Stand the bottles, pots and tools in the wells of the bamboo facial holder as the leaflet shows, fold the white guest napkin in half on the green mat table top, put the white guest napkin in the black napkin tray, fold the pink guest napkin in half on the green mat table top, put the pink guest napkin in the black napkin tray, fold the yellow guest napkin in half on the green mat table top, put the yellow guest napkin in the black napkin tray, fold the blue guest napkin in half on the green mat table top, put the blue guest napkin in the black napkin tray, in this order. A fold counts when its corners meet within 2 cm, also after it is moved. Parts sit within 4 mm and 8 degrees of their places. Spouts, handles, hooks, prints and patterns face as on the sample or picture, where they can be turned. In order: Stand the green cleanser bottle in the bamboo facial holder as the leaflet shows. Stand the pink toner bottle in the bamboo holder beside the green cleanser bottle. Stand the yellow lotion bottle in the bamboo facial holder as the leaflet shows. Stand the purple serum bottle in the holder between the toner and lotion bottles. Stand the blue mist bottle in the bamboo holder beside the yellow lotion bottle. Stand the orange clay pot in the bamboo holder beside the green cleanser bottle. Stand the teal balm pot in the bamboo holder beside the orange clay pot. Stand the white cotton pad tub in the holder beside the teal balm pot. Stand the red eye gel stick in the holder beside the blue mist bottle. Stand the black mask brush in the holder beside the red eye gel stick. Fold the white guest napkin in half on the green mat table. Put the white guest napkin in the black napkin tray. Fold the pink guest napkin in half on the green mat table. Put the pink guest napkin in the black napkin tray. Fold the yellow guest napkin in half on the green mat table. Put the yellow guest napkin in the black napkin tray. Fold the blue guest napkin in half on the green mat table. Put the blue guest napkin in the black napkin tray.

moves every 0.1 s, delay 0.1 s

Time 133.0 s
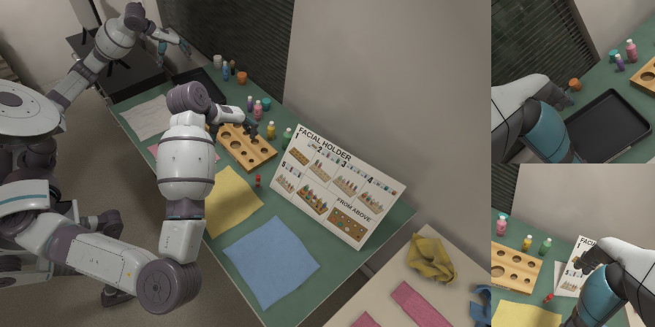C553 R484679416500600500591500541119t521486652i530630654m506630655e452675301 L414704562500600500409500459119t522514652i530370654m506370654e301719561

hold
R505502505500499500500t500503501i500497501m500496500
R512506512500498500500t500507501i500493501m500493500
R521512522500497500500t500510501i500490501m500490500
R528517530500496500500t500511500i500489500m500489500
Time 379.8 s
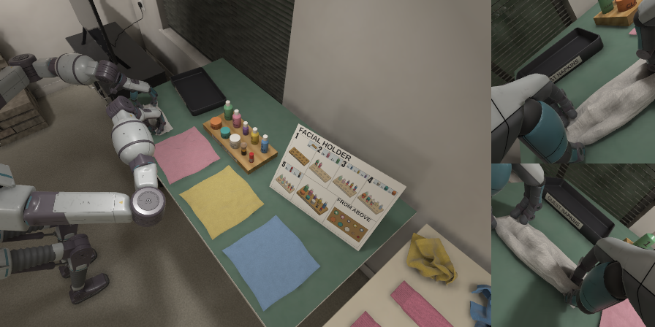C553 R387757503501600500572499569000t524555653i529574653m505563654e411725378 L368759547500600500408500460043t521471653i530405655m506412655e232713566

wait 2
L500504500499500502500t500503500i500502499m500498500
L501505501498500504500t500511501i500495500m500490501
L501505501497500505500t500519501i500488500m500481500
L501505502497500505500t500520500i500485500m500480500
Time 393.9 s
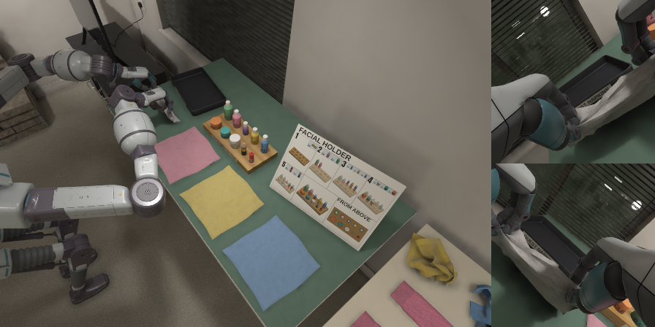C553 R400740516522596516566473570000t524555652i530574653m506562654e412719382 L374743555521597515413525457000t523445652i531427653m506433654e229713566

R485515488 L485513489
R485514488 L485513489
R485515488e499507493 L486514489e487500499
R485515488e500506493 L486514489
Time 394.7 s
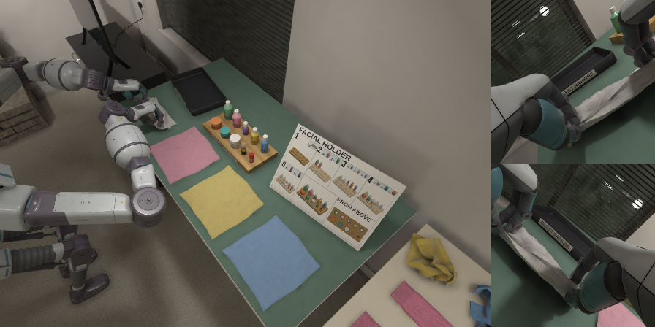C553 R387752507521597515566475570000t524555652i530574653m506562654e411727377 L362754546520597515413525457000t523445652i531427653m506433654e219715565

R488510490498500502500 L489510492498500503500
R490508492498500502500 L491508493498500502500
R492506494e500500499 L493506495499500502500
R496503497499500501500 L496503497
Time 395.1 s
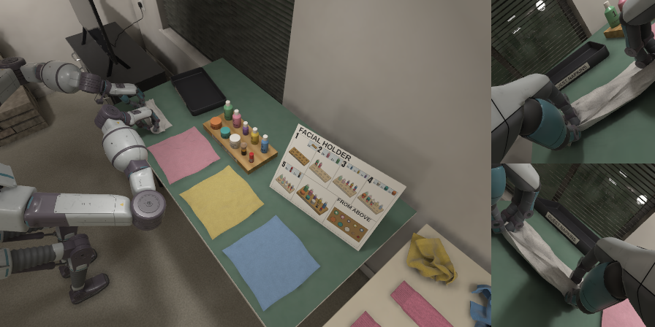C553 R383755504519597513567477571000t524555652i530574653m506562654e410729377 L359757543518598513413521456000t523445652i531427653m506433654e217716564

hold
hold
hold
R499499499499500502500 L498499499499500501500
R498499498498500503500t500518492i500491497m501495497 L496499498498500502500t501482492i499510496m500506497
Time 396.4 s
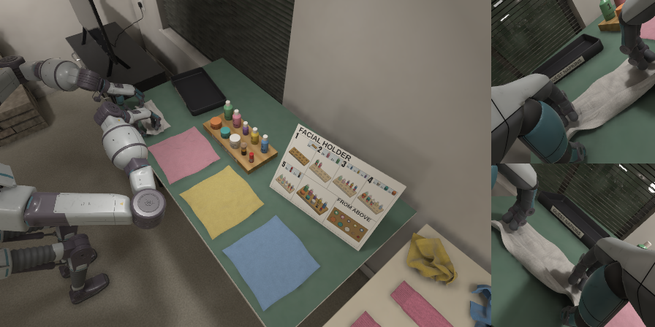C553 R380755501510599507568488572041t521527653i530589654m506589655e411727377 L354756540509599507411511455041t521473653i530412655m506411655e217714565

R498499498498500503500 L497499498497500503500e501495501
R498499499498500503500 L496499498498500503500
R498499498498500503500 L496499498498500502500
R498499498497500503500 L496500497498500502500
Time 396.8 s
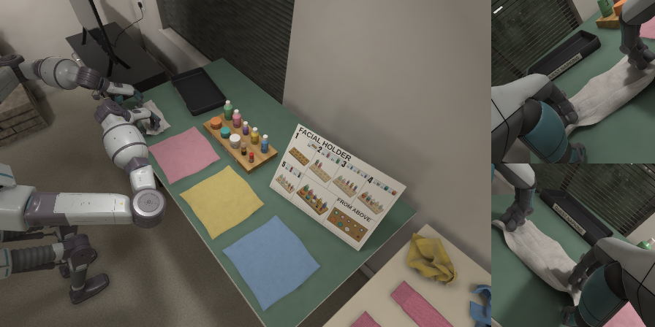C553 R379754501506600505569493572041t521528653i530589654m506588655e411727378 L352756539505600504411506455040t521472653i530412654m506412655e217712565

R498495498 L496496498498500502500
R499490499499500501500 L496490498498500502500
R499485499499500501500 L496484498498500502500
R499480499499500502500 L497479498499500503500
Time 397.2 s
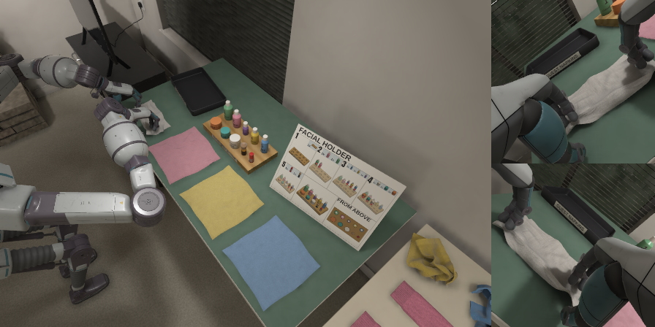C553 R378752500503600502569496572041t521528653i530589654m506588655e411725379 L351754538502600501411502455040t521472653i530412654m506412655e217711565

R500478499499500502500e504486504 L500477501499500502500
R502479499499500501500 L505478503e507491503
R504481500 L507481505
R504483500 L507482505
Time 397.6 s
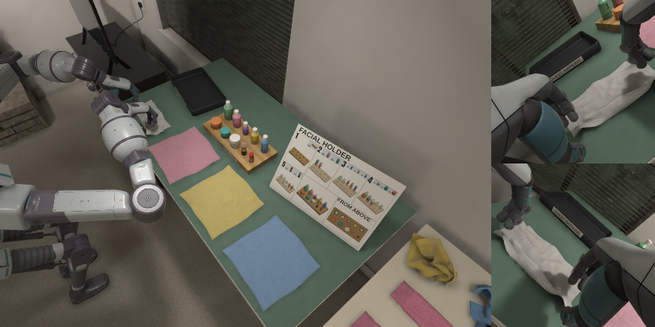C553 R378743499501600501569498572041t521528653i530589654m506588655e412720380 L351745539500600499411500455040t521472653i530412654m506412655e220708566

R504487499 L505487504
R503490499 L503491502
R501494500 L502495502
hold
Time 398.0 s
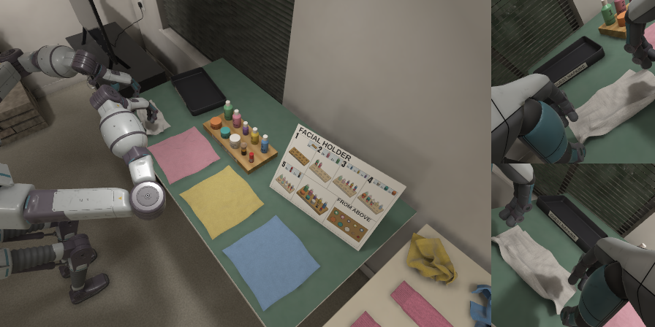C553 R380738499501600501569499572041t521528653i530589654m506588655e413718381 L353740540500600499411500455040t521472653i530412654m506412655e222707566

hold
hold
R504502502 L505501503501500499500
R509504505501500498500 L511503506502500498500
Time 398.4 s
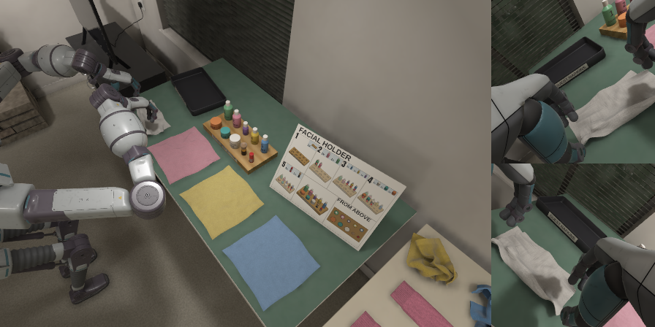C553 R380738499501600501569499572041t521528653i530589654m506588655e413718381 L354740541500600500411500455040t521472653i530412654m506412655e222707566

R514506508502500497500 L518506510502500497500
R517508510503500496500 L522508512502500497500
R519508511504500496500 L524508515503500497500e512505501
R519508511504500496500e500501495 L524507514503500496500e513504500
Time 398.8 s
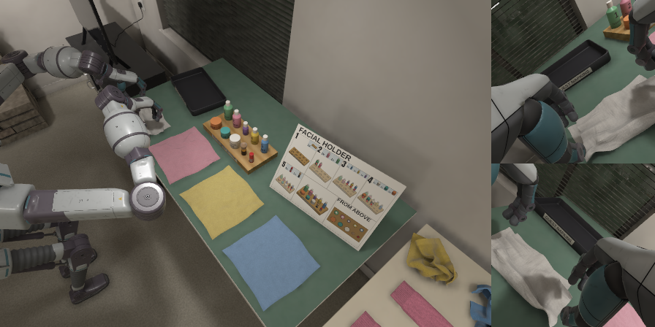C553 R386741503506600503569494572041t521528653i530589654m506588655e413719380 L361742545504600502411504455040t521472653i530412654m506412655e226709567

R518507511503500496500 L524507514503500496500e513505500
R518507511503500496500 L524508514503500496500
R518509511503500496500 L524508514503500496500
R518511510504500496500 L524508514504500496500
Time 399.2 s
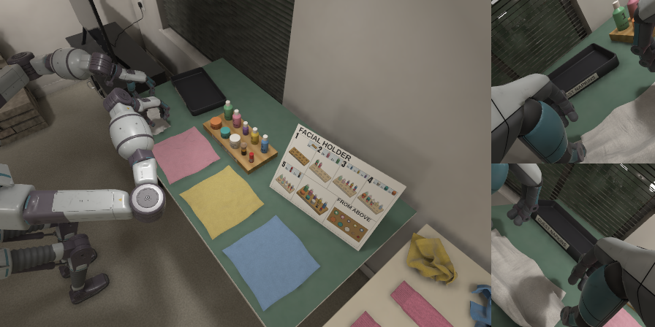C553 R394744507511599507568487572041t521528653i530589654m506589655e413720379 L371745551509599506411510455040t521472653i530412654m506412655e232711566

R514515508503500497500 L522511513503500496500
R510518505502500498500 L519516511503500496500
R505519503 L512520507
R502519501e498507496 L505522503
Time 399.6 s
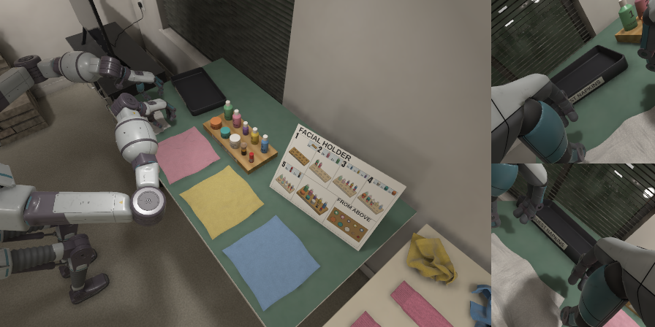C553 R399750510515598510568482571041t521528653i530589654m506589655e412724378 L380750556513599510412516456040t521472653i530412654m506412655e237715566

R500516500 L501518501
R500510500 L499514500
R500506500 L500508500
R500502500
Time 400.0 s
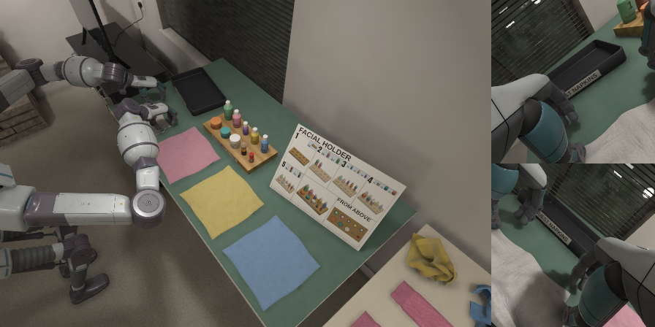C553 R399756511515598511568482571041t521528653i530589654m506588655e411727377 L381757556514598510412517456040t521472653i530412654m506412655e237719565

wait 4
L500501500
R500501500
L500502500
R500502501
hold
hold
hold
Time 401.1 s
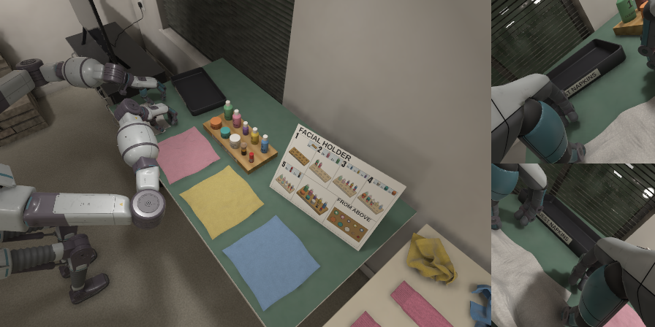C553 R399756511515598511568482571040t521528653i530589654m506588655e411727377 L381758556514599510412517456039t521472653i530412654m506412655e237719565

R501502502 L499502502
R503502505t501500501 L498502504t500501501
R504501508 L496502506
R504501510 L496502507
R504501511 L495502507t499502500
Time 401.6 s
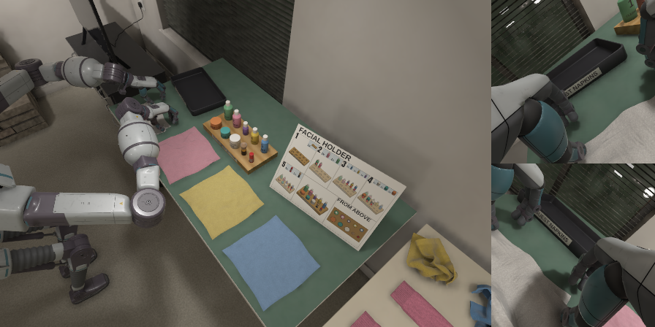C553 R401756513514598510568482571042t521526654i530589654m506588655e411727379 L380757557514599510412517456039t523471654i530412654m506412655e236718565

R503501510t501502500 L495502507t498503500
R504500509t501502500 L495502507t497503500
R504500509 L496502507
R504500510t501502499 L496502507t496503500
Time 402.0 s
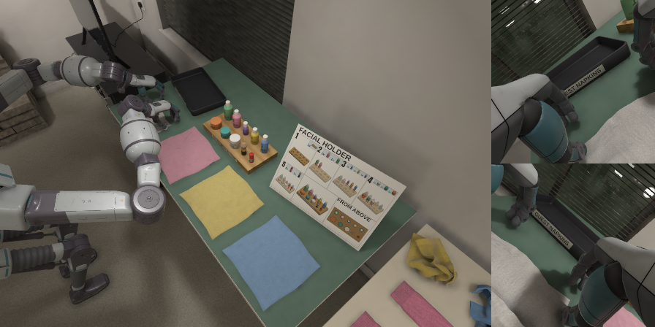C553 R402756516514598510568482571041t521527654i530589654m506588655e410727381 L378757559514599510412517456039t523471653i530412654m506412655e234718565

R503500510t500500499 L495502508t496504500
R503500508 L495502507
Lt496504500
Lt496503500
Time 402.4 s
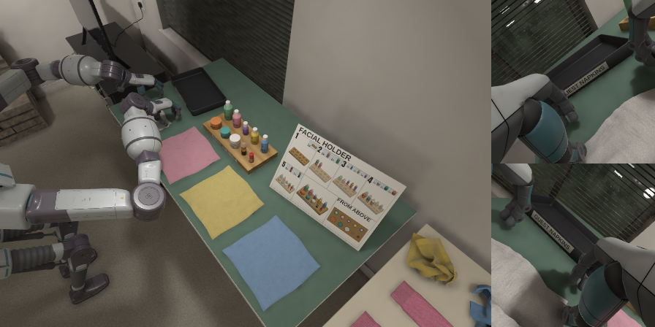C553 R403755520515598511568482571040t522528653i530589654m506588655e410727384 L376757562514599510412517456040t523472653i530412654m506412655e232718565

Lt495503500
hold
R499498500 L499499501t496503500
R498493499 L499494500
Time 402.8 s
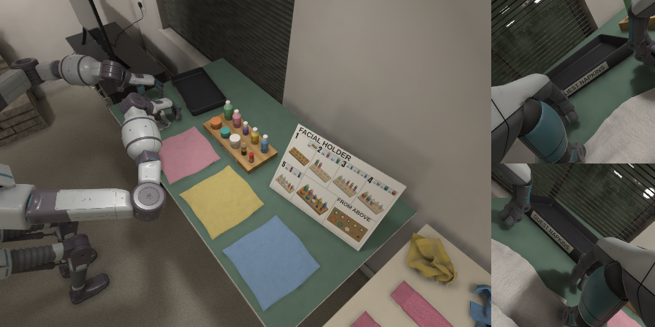C553 R403755520515598511568482571041t522528653i530589654m506588655e410727384 L376757562514599510412517456040t520473653i530412654m506412655e232718565

R498487499 L498487499
R497482498 L497481498t502499500
R496479497 L497479497t503498500
R496480497e503488502 L497480497
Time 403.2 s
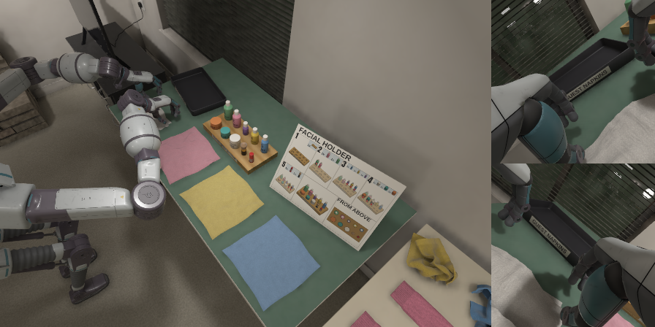C553 R402750519515598511568482571041t522528653i530589654m506588655e410725384 L375752561514598510412517456042t519474653i530412654m506412655e231716565

R498483498 L497483498
R499488499 L498487499
R499493500 L499493500
R499497500 L500497500
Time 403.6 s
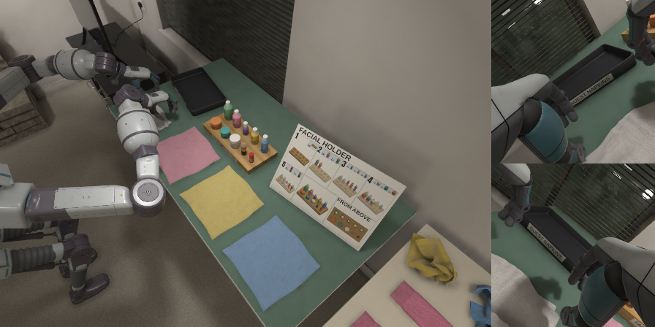C553 R401744518515598511568482571041t522528653i530589654m506588655e411721385 L374746560514598510412517456041t521473653i530412654m506412655e231714566

hold
hold
R502502502 L500503501
R504505505 L501506501
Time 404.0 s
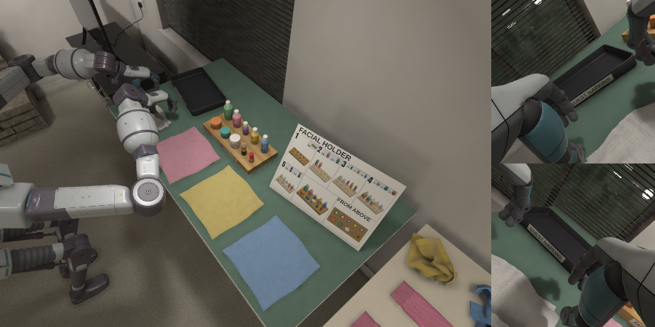C553 R401743518515598511568482571041t522528653i530589654m506588655e411721385 L375745560514598510412517456041t521473653i530412654m506412655e231714566

R505509509 L501510502
R506510511 L502512503e500501500
R506511512 L502513503
R507511511 L502512503
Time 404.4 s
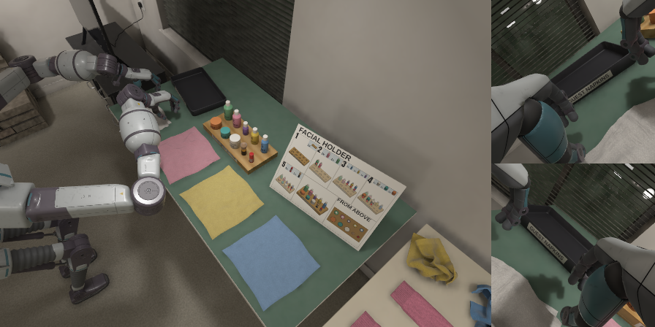C553 R404747522515598510568482571041t522528653i530589654m506589655e410723388 L375750562514599510412517456041t521473653i530412654m506412655e231715566

R506512510 L502513501
R506512508 L501513501
R503513506e499503501 L501512500
R502513503 L500510500
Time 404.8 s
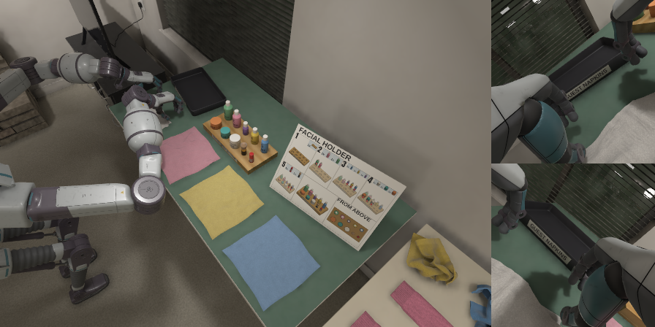C553 R406752526515598510568482571041t522528653i530589654m506588655e409725390 L376755562514599510412517456041t521473653i530412654m506412655e231717565

R500510501 L500508500
R500508499 L500506500
hold
R500502500 L500501500
